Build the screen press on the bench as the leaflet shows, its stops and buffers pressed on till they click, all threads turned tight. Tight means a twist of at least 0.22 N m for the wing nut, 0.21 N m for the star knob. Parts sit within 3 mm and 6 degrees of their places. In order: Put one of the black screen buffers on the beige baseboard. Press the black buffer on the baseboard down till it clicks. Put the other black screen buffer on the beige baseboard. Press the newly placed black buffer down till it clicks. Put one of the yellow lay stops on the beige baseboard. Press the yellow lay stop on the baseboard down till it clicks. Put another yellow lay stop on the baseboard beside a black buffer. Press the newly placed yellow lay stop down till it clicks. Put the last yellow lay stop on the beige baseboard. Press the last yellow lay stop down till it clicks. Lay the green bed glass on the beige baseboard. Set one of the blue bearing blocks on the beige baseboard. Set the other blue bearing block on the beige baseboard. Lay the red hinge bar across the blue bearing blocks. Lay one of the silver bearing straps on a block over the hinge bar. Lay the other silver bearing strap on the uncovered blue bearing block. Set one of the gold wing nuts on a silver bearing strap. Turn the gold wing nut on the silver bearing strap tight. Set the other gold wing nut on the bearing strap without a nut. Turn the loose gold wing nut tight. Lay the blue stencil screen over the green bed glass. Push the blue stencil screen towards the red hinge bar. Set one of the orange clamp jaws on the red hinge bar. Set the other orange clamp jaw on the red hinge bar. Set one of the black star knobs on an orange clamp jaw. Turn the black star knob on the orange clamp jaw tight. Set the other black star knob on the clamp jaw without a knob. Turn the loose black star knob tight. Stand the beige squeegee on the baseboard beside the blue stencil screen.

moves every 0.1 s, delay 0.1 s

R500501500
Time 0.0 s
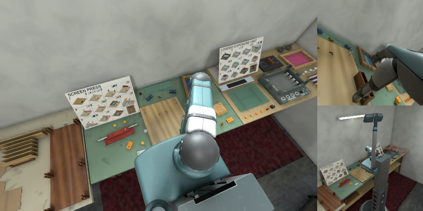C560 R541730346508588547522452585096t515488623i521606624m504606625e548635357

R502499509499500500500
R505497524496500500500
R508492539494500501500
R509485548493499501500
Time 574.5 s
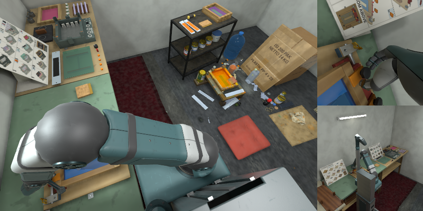C560 R382674260487593534418509443040t515520624i524574625m507575625e468556269

Rt500504500i500496500m500495500
hold
Rt500504500i500496500m500495500
Rt500503500i500496500m500495500
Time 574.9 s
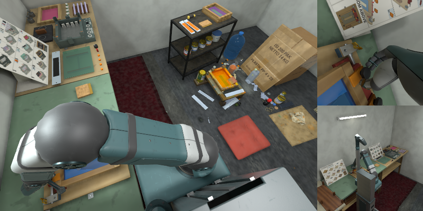C560 R382674260487593534418509443034t515522624i524572625m507571625e468556269

Rt500503500i500496500m500495500
Rt500498500i500496500m500495500
Ri500501500m500495500
Rt500505499i499498499m500498499
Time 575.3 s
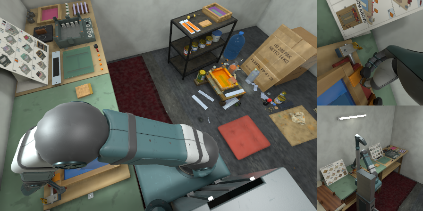C560 R382674260487593534418509443029t515523624i524568625m507565625e468556269

Rt501518496i499493498m499493497
Rt502524494i499489498m499491496
Rt502521494i499490498m499490496
Rt502521494i498489497m500490496
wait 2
R499501501495508497500
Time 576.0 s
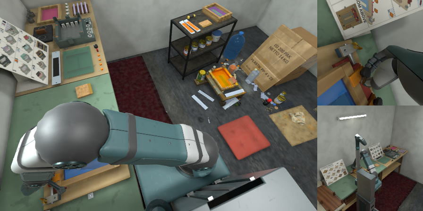C560 R382674260487593534418509443025t515526624i523566625m507564625e468556269

R498500502490517494500
R498500503486523493500
R498500503486524494500t504525492i499489497m499489495
R498500503487521495500t505528491i499487496m499487495
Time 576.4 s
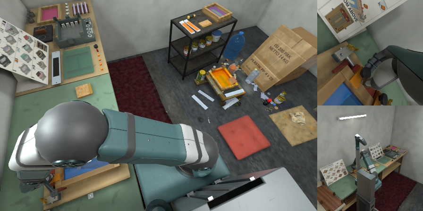C560 R382674260499597523409508459024t513526624i523566625m507564625e468557269

R499500502490517497500t506530490i498486496
R499501501494510499500t507530489
hold
hold
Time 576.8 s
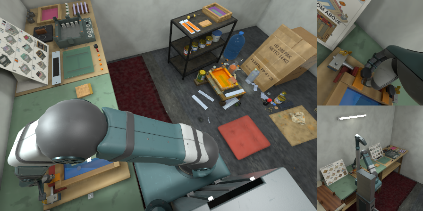C560 R382674260507599508402509481024t512526624i524565625m506563624e467557270

R500501501495508499500
R500501502490517499500
R500501503487522499500
R500501503486523500500
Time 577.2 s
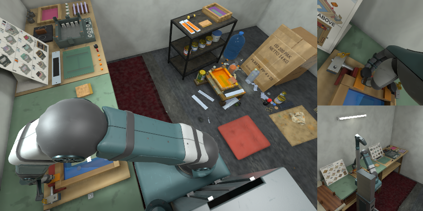C560 R382674261508600501401508492023t513526624i524566625m506564624e467557271

R500501502488520501500
R500501502491515501500
R500501501494509501500t509530489i498486495
hold
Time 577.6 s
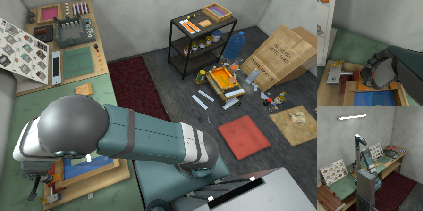C560 R382674261505598482402508518023t511526624i524565625m506564624e467556272

hold
Rt508523493i498490497m499490497
Rt503508498i499496499m500497499
Rt500499500i500501500m500501500
Rt500497500i500503500m500503500
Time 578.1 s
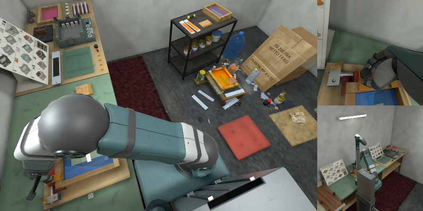C560 R382674261504598480403508521025t511525624i524565625m506564625e468556272

Rt500496500i500505500m500505500
Rt502495500i500508500m500508500
Rt503496500i500505500
Rt503499500m500504501
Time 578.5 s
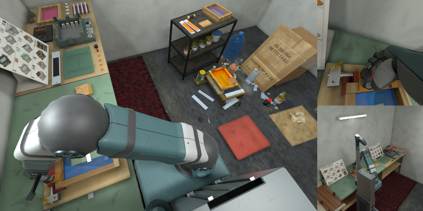C560 R382674261504598480403508521036t512520624i524572625m506571624e468556272

hold
hold
R500501500501498499500t501501500
R500501499507489499500
R500501497513478499500
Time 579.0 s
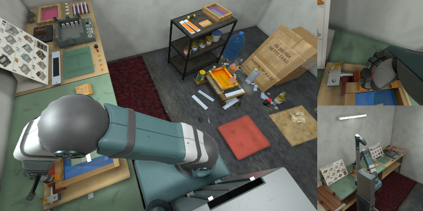C560 R382674261505598482402509519038t514520624i524573625m506573625e467556272

R500501495519469500500
R501500495522463502500
R502501495523462504500
R503501496521464507500
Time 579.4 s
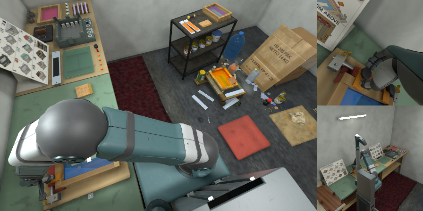C560 R382674260505599512403508475037t515521624i524573625m506573625e467557271

R503502497517472507500
R503502497512480506500
R502502498507490504500
hold
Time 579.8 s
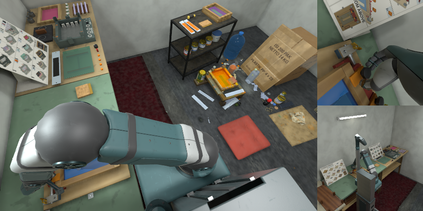C560 R382674260488594533418509444037t515521624i524573625m506573625e468556269

R500501500500500500500
hold
Rt500504500i500495500m500495500
hold
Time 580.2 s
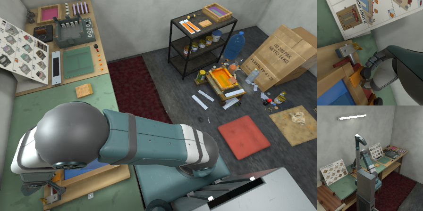C560 R382674260487593534418509443037t515521624i524573625m506573625e468556268

Ri500495500m500495500
Rt500503501i500495500m500495500
Ri499500500m500495500
Rt500498500m500494500
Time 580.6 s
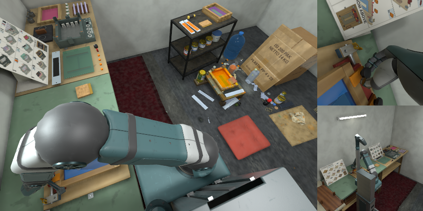C560 R382674260487593534418509444028t515524625i524568626m506567626e468556269

Rt501510498i499494499m500495498
Rt502522493i499488497m500491495
Rt503530489i498484495m499487493
Rt502522493i499489497m500490496
Rt502520494m500491496
hold
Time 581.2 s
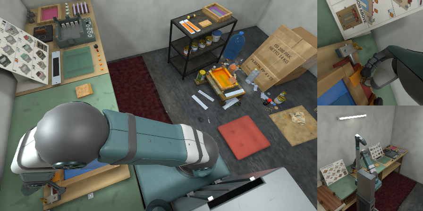C560 R382674260487593533418509444025t515526624i524566625m506565625e468556268

Rt502522493i498489497m500490496
R500501501500501499500t502526491i498486496m499488495
R500500501495508497500t503529489i497485495m499486494
R499500502490516494500
R498500503487522493500
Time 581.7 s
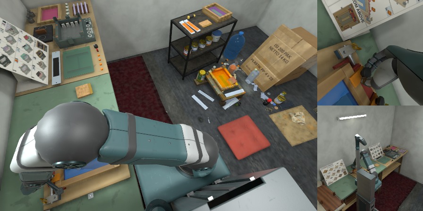C560 R382674260492595530414508449024t514527624i524566625m506565625e468556269

R498500504486524494500
R498500504488521496500
R499500504490517497500
R499500503494510498500t509529490m500487495
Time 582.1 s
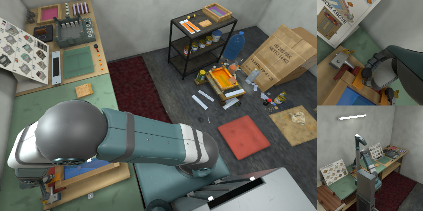C560 R382674260506599512403509476023t511527624i524565625m506565624e467557270

hold
R500500502
Rt511529489
R500500502499502500500
R500500502496508500500
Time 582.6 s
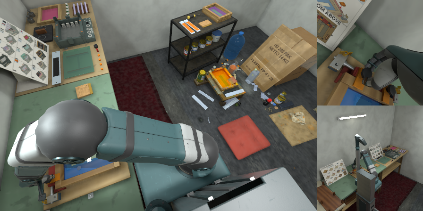C560 R382674260507599509402509481024t511527624i524565625m507565624e467557270

R500500503492515499500
R500500504489520499500
R500501504488521499500t511530489
R501501503489518500500
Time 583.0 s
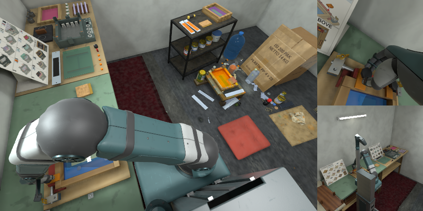C560 R382674260509600497400508497023t511527624i524565625m507565624e467557271

R501501503492514501500
R501501502495508500500t514530489m498486495
hold
R500501501
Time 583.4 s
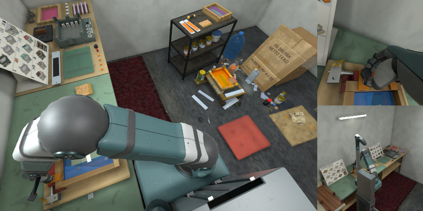C560 R382674261506599484402508515023t510527624i524565625m507565624e467556272

Rt515529488i498485495m500487495
R500501500t512522493i498489497m500491497
Rt504508499i499496499m500497499
Rt500499500i499501500m500501500
Rt500497500i500503500m500503500
Rt501495500i500505500m500505500
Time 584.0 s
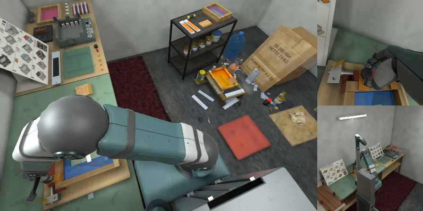C560 R382674260506598484402509516025t509526624i524566625m506566625e467557272

R500501501t504494500i500507500m500507500
Rt505495500i500504500m500507500
Rt504498501m500503501
Rt502500501
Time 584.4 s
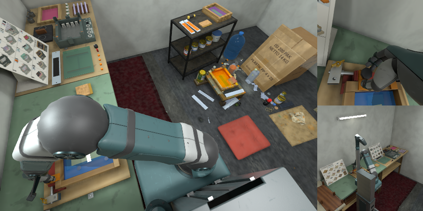C560 R382674261506598483402509516038t512520624i524573625m506573625e467557272

hold
Rt501501500m501499500
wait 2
R500495502t500498500i500503500m500502500
R500490504500501500500
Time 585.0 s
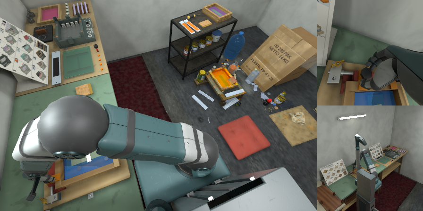C560 R382674261506598484402509516037t515521624i524573625m507573625e467557272

R501487505
R501488505500501500500m500501500
R500493503
hold
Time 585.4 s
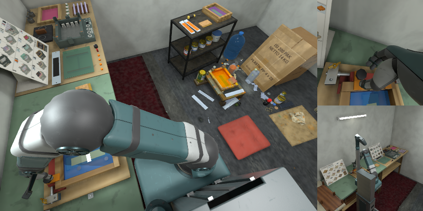C560 R382668263506598483402509518042t515519624i524576625m507575626e470554273

R500501500
hold
Rt501501500i500499500m500499500
R500501498502496500500
R500501496505491500500
R500503495508486500500
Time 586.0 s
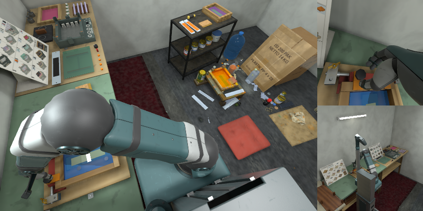C560 R382668262506599485402509516041t515519624i524575625m507575626e470554273

R501505495509484500500
R501507495508486499500
R501506496506490499500
R500504497503494500500
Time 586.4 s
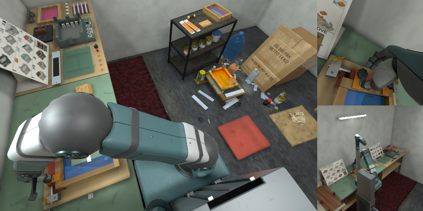C560 R382670261509600498400509497040t515519624i524575625m507574626e469555272

hold
hold
hold
R500508500
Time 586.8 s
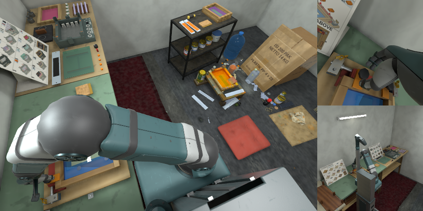C560 R382671260509600501401509492040t515519624i524575625m507574626e469555271

R500513499
R500511499
hold
hold
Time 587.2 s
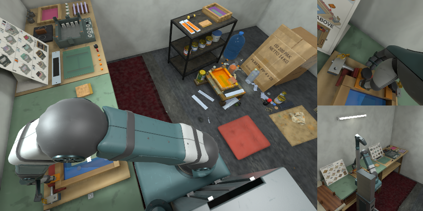C560 R382674260509600501401509492040t515519624i524575625m507574626e467557271

hold
Rt500505500i500495500m500494500
hold
Rt500505500i500495500m500494500
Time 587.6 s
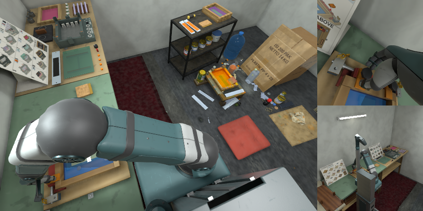C560 R382674260509600501401509492038t515520625i524574625m507573626e467557271

Rt500504500i500495500m500494500
Rt500504500i500495500m500494500
Rt499500500i500495500m500499500
Rt500502500i500499500m500498499
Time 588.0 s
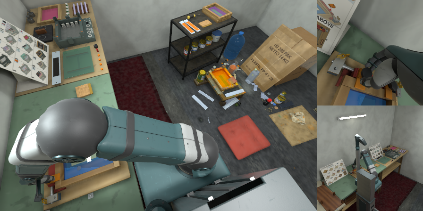C560 R382674260509600501401509492027t516524625i524567626m507567626e467557271

Rt501513497i499495499m499493497
Rt502524493i498490497m499487495
hold
Rt502523493i498489497m500487495
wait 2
R500501502
R500501503
R500501504500501500500t501524492i498489496m499487495
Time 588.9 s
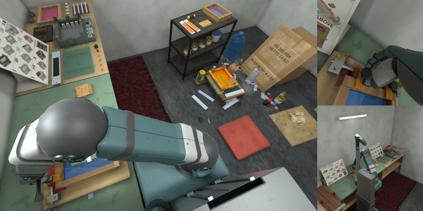C560 R382674260509600501401509492024t516526625i524566625m507566626e467557271

hold
R500501503t502527491i498487496m499486495
Rt502530489i498486496m499484494
Rt502531488i498485495m500484493
R500501502
Rt501524492i498489496m500488495
Rt500508498i499496499m499496499
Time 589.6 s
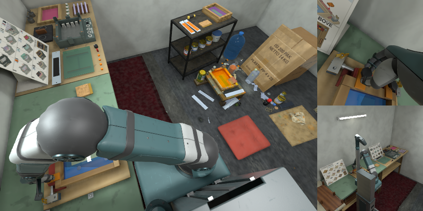C560 R382674261508600501401508492024t516527624i525565625m507565626e467557271

Rt500499500i500501500m499501500
Rt500497500i500503500m499503500
Rt500495500i500505500m499505500
Rt499492500i499510500m500510500
Rt499494500m500508500
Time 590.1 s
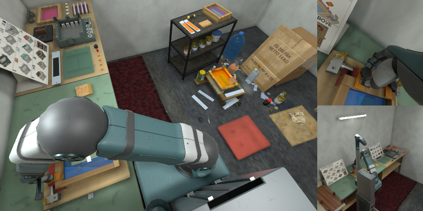C560 R382674261509600501401509493031t516523625i525569625m506568626e467557271

Rt499497500i499504500m501504499
R500501499
hold
Ri500499500
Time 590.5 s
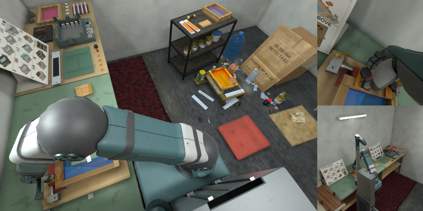C560 R382674261509600501401509493043t515518625i524576625m506575625e467557271

hold
R500500501
R500495502
R499489503
R499487503
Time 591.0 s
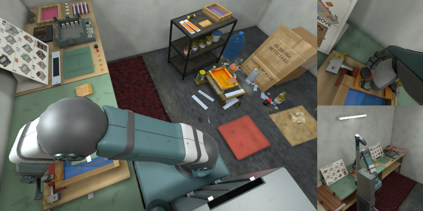C560 R382673261509600501401509493043t515518625i524575625m507575625e467557271

R499488502
R499493501
R500497501
hold
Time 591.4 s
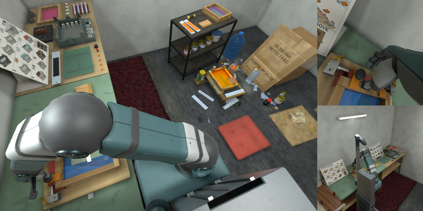C560 R381668262508600501401509493043t515518625i524575625m507575625e470554272

hold
hold
Rt500497500i499504501m499496498
Rt500488501i497514502m498481487
Rt500478500i495524500m499473471
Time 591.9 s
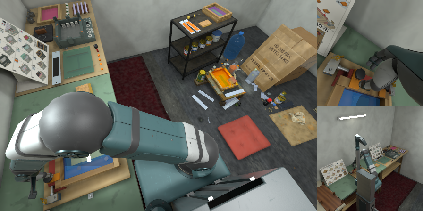C560 R381668262509600501401509493044t515516625i523578626m506573624e470554272

Rt500474499i494523498m501474456
Rt500481497i494516496m502486467
hold
Rm500499494
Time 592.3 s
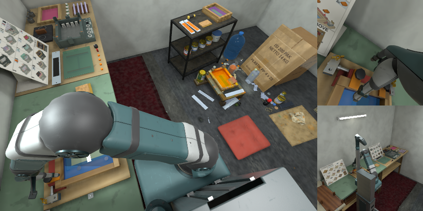C560 R381668262509600501401509493069t515489623i516603625m506543580e470554272

Rm500500495
Rt501499501
Rt502499501
R500498504499502500500
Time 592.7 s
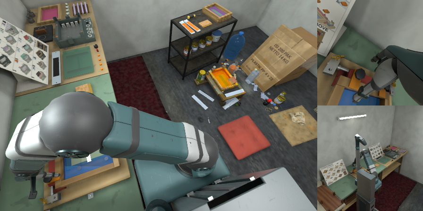C560 R381668262509600501401509493069t515488623i515601625m506543574e470554272

R501494510499504500500t499500500
R502493524498507501500
R502496540498511501500
R502499551497515502500
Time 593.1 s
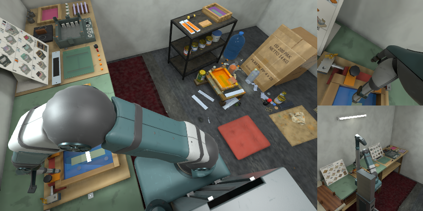C560 R382666269508600499400508500069t515488623i515601625m506543574e471553274

R503502555496516502500
R504504557496517502500
R504506558497517502500
R503506558497516503500
